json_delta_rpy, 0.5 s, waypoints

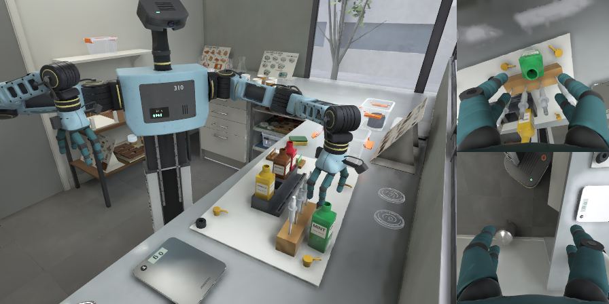R 281 -301 299, 0 0 -100, 83 56 0, 112, tips 19 -66 131, 19 66 131, -19 66 131, -19 -66 131. L 613 323 209, -2 -1 -100, 31 -95 1, 76, tips 19 46 131, 19 -46 131, -19 -46 131, -19 46 131. Base. Camera 1114 -191 667, -82 35 -45, 39 92 0

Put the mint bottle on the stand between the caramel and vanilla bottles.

{"right": {"position": {"x": -0.6, "y": 0.8, "z": 0.2}, "rotation": {"roll": 0.1, "pitch": -0.1, "yaw": 0.3}, "index": {"index_x": 0.0, "index_y": -0.1, "index_z": 0.0}, "middle": {"middle_x": 0.0, "middle_y": -0.1, "middle_z": 0.0}, "ring": {"ring_x": 0.0, "ring_y": 0.1, "ring_z": 0.0}}, "left": {"position": {"x": 10.5, "y": 4.2, "z": -52.0}, "rotation": {"roll": 1.0, "pitch": -1.2, "yaw": 9.0}, "index": {"index_x": 0.0, "index_y": -0.9, "index_z": -0.1}, "middle": {"middle_x": 0.0, "middle_y": -0.1, "middle_z": -0.1}, "ring": {"ring_x": 0.0, "ring_y": 0.2, "ring_z": -0.1}}, "base": {"forward": 0.1, "left": -0.1, "turn_left": 0.0}}
